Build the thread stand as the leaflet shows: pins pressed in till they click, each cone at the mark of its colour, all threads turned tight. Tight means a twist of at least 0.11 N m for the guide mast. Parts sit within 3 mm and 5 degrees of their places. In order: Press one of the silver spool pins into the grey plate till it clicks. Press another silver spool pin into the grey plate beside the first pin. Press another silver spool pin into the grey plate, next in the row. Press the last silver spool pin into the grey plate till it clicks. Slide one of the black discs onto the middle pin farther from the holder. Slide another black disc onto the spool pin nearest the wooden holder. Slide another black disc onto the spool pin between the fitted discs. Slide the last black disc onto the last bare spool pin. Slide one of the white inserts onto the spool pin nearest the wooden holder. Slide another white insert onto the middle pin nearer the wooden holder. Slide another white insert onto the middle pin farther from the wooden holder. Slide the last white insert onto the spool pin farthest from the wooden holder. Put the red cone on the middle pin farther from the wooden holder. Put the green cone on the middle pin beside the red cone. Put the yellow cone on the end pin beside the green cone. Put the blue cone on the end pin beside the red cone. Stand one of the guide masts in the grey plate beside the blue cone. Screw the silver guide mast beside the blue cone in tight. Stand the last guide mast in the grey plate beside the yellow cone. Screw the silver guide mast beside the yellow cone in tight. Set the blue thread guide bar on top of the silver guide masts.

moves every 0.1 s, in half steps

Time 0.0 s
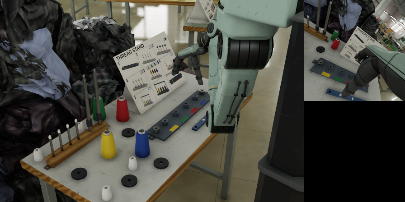C531 R541677590500600500429500570115t519487648i527625649m505626650r484626645e563678509

hold
E496492
E486474
E477458
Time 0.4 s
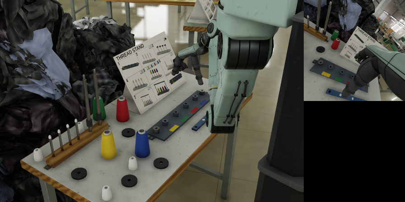C531 R541677590500600500429500570115t519487648i527625649m505626650r484626645e563678509

E477457
hold
hold
hold
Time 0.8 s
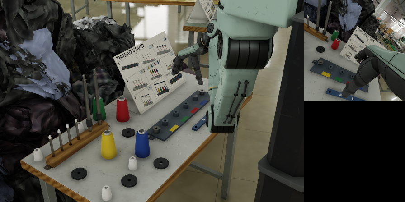C531 R541677590500600500429500570115t519487648i527625649m505626650r484626645e563678509

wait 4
Rm500499500
Ri498500500m500486501r500492501
Ri495500500m501449484r500462497
Ri493500499m502433456r502429468
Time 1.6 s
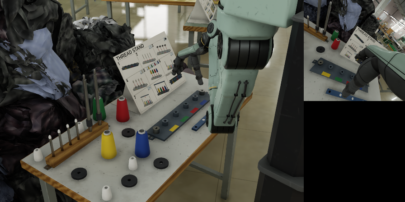C531 R541677590500600500429500570108t519487648i525625649m505603648r484611646e563678509

Rm502450448r502438444
Rm502480463r504468442
hold
Rm500498492
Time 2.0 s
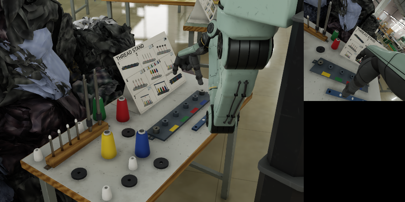C531 R541677590500600500429500570083t520487647i520625648m508553595r486549583e563678509

Rm500500494r500499497
Rm500500496
Rr500500499
hold
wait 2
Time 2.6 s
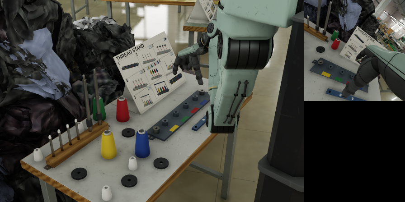C531 R541677590500600500429500570083t519487647i520625648m508552590r486548580e563678509

R486502493t500502501i500492502
R467506485t500505501i500488502
R442510473t500508501i500487501
R422514463500498500500t500511501i500489500
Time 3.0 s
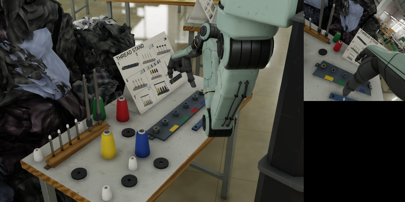C531 R531678585500600500429500570070t520493649i520611650m508552590r486548580e559680506

R410516457502496501500t500510501i500490500
R404516455t500507499i500490500
R402516454501498503500t500505499i500489500
R400516455501496503500t500507499i500489500
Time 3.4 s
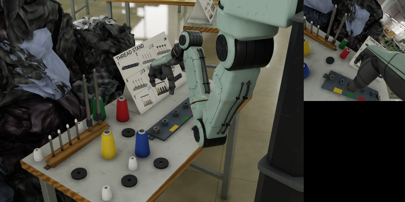C531 R510682575499600501427499569052t520504649i520598650m508552590r486548580e551683498

R401514453501496503500t500509500i500489500
R402512454501496503500t500510500i500489500
R402514454501496503500t500511500i500489500
R402514454501496503500t500510500i501489500
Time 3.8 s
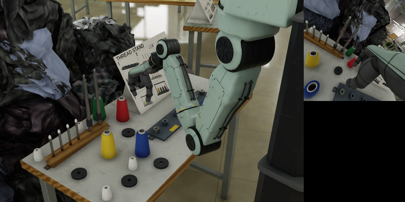C531 R488685565499600502425498567033t520517649i520584650m508552589r486548580e544685491

R401512456t500510500i500495500
R401512453501496503500t500510500i500495500
R401512453503496504500t500511500i500496500
R402512454503496504500t500511500
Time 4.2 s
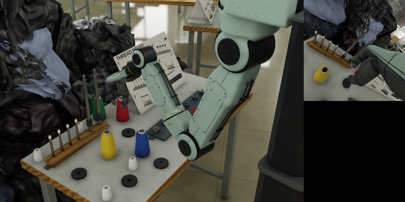C531 R466688555498600503424497565017t520529649i521577650m508552589r486548580e538685487

R402510454500496504500t500504499i501495499
R401510456500496504500t501514496i502484495m500500497r500500497
R401512456501496503500t500502500i500501500m500500501r501500500
R402512454503496504500t500502500i500500501m500500501r500500501
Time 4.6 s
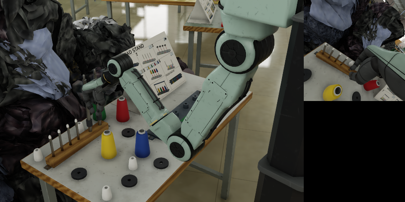C531 R444690545496600503422495563004t520538648i522570649m508552589r487548579e529684484

R402510454t500509498i501493498m500500498r500500498
R402510454501496503500t499499501i499504501m500501500r500500501
R401510456m500500501r500500501
R401512456501498503500
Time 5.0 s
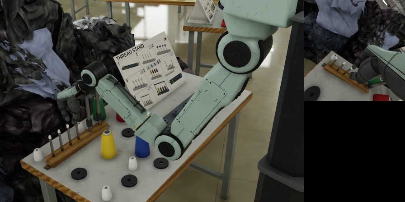C531 R423693535496600504421494561007t519538649i521574650m508553590r487548580e519680482

R407512458501498503500
R416512463501498503500
R438514473
R463514485
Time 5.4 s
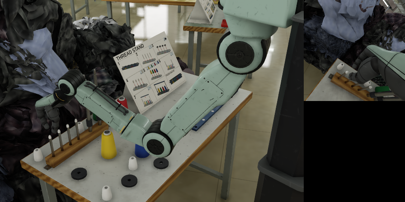C531 R406696527495600504420494560009t519536649i521575650m508553590r487549580e509675480

R486508493
R496502498
hold
hold
R501500503
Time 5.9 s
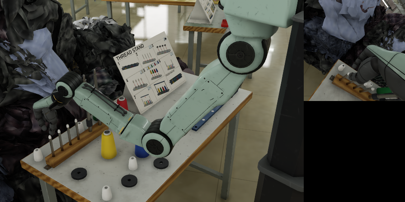C531 R405697526494600504420493560009t519536649i521575650m508553590r487549580e508675480

hold
R501498503
R501498503
hold
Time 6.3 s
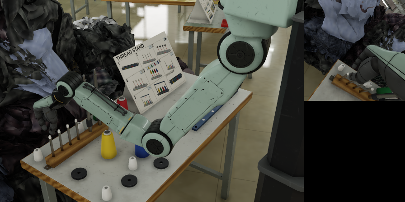C531 R405696527494600504420493560009t519536649i521575650m508553590r487549580e508675480

hold
R503516499
R504532497
R504544497
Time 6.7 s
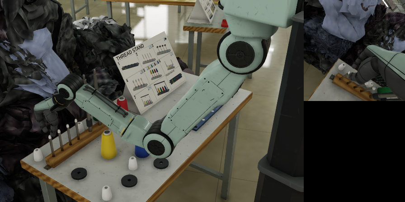C531 R405700527494600504420493560009t519536649i521575650m508553590r487549580e510676479

R502546496
R501538498
R500522500501500503500
R502510501
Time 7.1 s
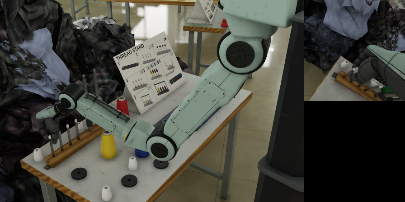C531 R406708526494600504420492560009t519536649i521575650m508553590r487549580e512678478

hold
hold
hold
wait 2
R498500499
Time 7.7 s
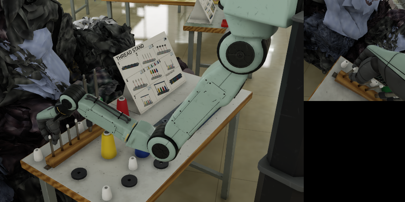C531 R406708526493600504420492560009t519536649i521575650m508553590r487549580e513678478

R499500497
hold
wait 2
Rt501505500i501496500
Rt501507500i501495500
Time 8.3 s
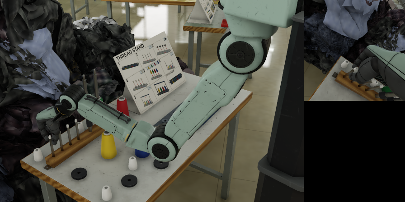C531 R406708526493600504420492560007t519537649i521575650m508553590r487549580e513678478

Ri500494500
Rt500506500i500495500
Rt500505500i501495500
Rt500502499i501497499
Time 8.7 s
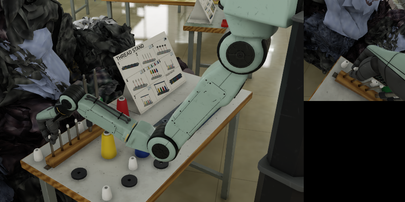C531 R406708526493600504420492560000t520544649i521570651m508552590r487549580e513678478

Rt500506497i501493497m500500498r500500498
Rt501511496i502488496m500499496r500500496
R501490503t501513496i502488496
R502476501m500500496r500500496
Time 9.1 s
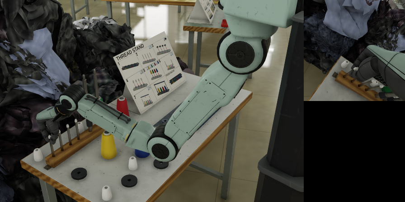C531 R406708526493600504420492560000t520544648i522568650m508552586r487549576e512678478

R500460500m500500496r500500497
R500450500i502488496m500500496r500500497
R510440502m500500496r500501497
R525430507501502498500
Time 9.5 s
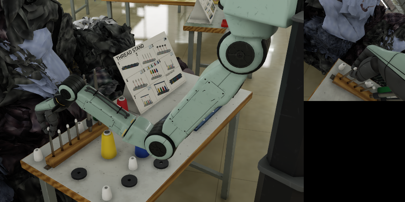C531 R406699526493600505420492560000t520544649i523568650m508552582r487549573e510677479

R548428516499504497500t502512496i501488496m500500496r500501497
R571436523498506499500
R587452530500508500500m500501497r500501497
R595466538500508500500
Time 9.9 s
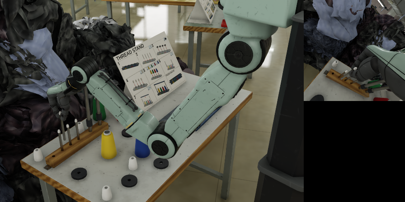C531 R421683531493600505423491563000t520545648i522568650m508552577r487550569e514678481

R598476542499510497500
R599482544499510497500
R597488548499510497500
R596492550499510497500m500501499r500501499
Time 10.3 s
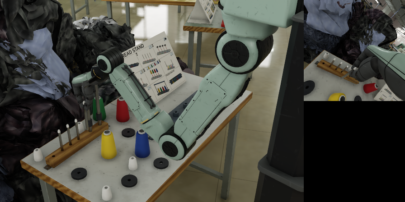C531 R442679541493600506428491569000t520544648i522568650m508553577r487551568e524682484

R595494552499510497500
R595498556499512497500
R593500557499512497500
R592502559501512498500
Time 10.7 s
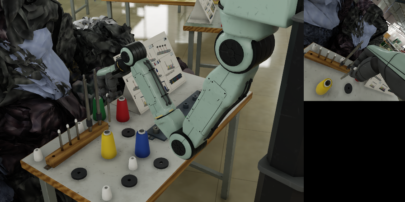C531 R460678551494600505433492574000t520544648i522568650m508554576r487552567e532684487

R589504560500510500500
R588506562500510500500
R586508565501510498500
R584510566501510498500
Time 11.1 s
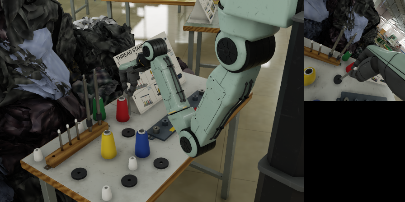C531 R482680567494600506440492579000t520544648i522568650m508554576r487552567e540685490

R581514567501510498500
R580518569501510498500
R574524568500508500500
R565530564500506500500
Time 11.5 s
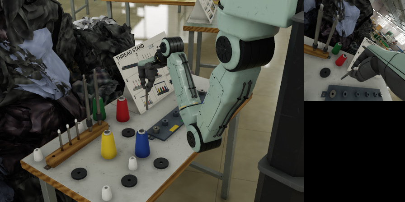C531 R500684582495600506445492583000t520545648i522568650m508554576r487552567e546684494

R549534550501504498500
R528532529503504499500
R510522511
R501510503
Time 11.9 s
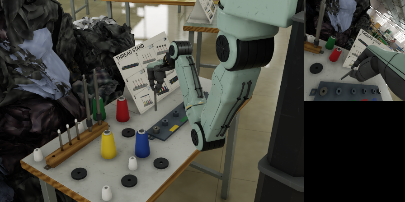C531 R507690589495600506447492585000t520545648i522568650m508554576r487552567e549684495

hold
hold
hold
R512506494
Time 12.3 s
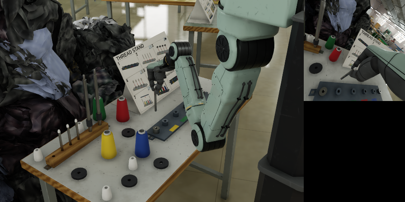C531 R507691590495600506447492585000t520545648i522568650m508554576r487552567e549684495

R527516486
R543522478502500501500
R550522477504500502500
R537526482
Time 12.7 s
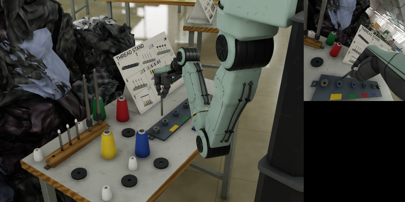C531 R515695586495600508447490584000t520545648i522568650m508554576r487552567e554687487

R517526492
R505526498
R500522500
R500520500
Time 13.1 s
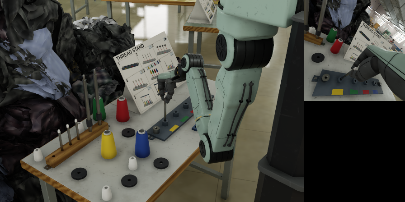C531 R518701585495600508447490584000t520545648i522568650m508554576r487552567e555688483

R501518498
R500512500t503512496
hold
hold
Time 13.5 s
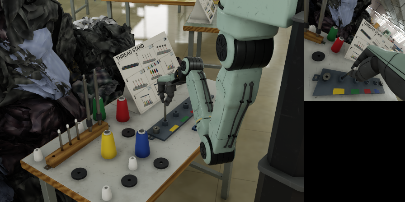C531 R518704585495600508447491585000t520544648i522568650m508554576r487552567e555689482

hold
R501506498t502515495i502485494r500500501
R500514500t503524491i504476490m500500501
R500518500t504528489i505473488
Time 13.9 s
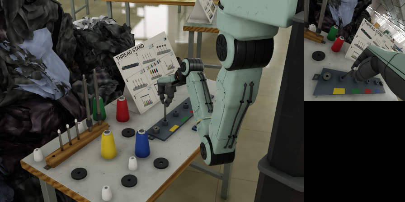C531 R518705585495600508447490585000t521545648i525567650m508554576r487552568e555689481

R500516500i502472487
R501514498t508526489i498473487m500500499
R501518498t512526489i502473487
R501520498
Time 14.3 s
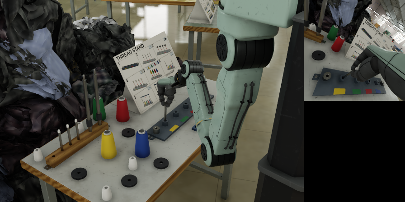C531 R518707585494599509447489584000t514547647i523566650m508554576r487552568e555689480

R501522498t514526489i504474488r500500499
R503520504t508528489i504475488
R503518504
R505510503
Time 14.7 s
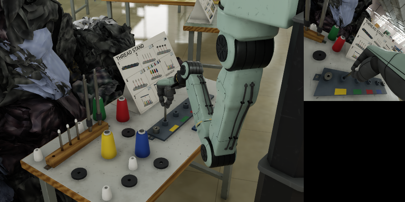C531 R517707584494599509447489584000t513546648i522565649m508554576r487552567e555689480

R505502504
R505500504
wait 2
Rt505515495i503487495
R505498503t500499500i500499500
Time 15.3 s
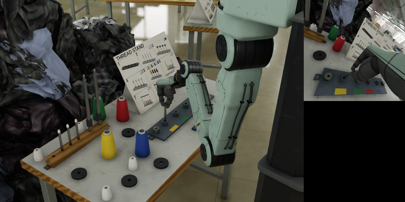C531 R517707584494600508447490584000t513545648i523565649m508554576r487552567e555689480

R505496503i499500500
R505492504i499500500
R505480503t500500499i500500499
R503468499i500500499
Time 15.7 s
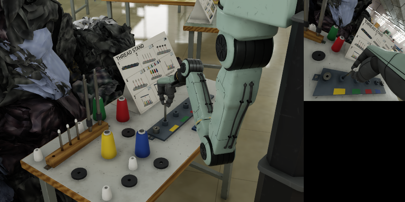C531 R518705585495600508447490585000t513543648i522568650m508554576r487552567e555689482

R494458495t500495500i499504499m500500501r500500501
R483454490500498500500t503493501i499508500m500500502r500498506
R458462476500496500500t505494501m500498508r500497508
R436474463498494499500i499504501m500496508r500497508
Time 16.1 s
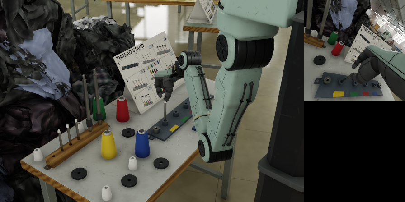C531 R513696582494599508446490584008t516537648i521575650m508553579r487549572e554688484

R420486454498494499500t503499500m500499508r500499506
R412492452500492500500m500501505r500500504
R409498450500490500500m500502504r500500503
R409500450498490499500m500500503
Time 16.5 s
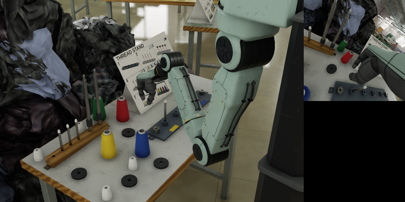C531 R494694571495600508441491580009t519536648i521576650m508552587r487548579e549688482

R408502452497490501500m500500502
R407502454499488502500
R406502456500488500500
R408500456499488502500
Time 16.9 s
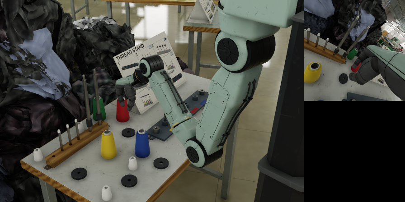C531 R474694561495600507435492575009t519536648i521576650m508552589r487548580e543688481

R408500456499488502500
R408502456499488502500
R405502457500488500500
R404502459500488500500
